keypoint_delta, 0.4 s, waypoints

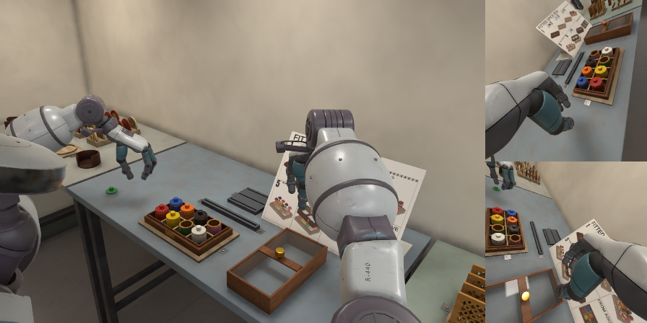R 148 496 852, 0 100 1, -7 -1 100, 52, tips 21 22 154, 34 94 155, 9 94 155. L -347 589 1139, 1 100 1, -99 1 -10, 25, tips 21 -35 153, 30 -80 155, 6 -80 154. Base. Camera 1511, 0 43 90, 100 -1 0

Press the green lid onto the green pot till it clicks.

R500500500500500495500500504t500500500i500500500m500500500 L397520568503500509493501488t500500500i500500500m500499500 B500500500
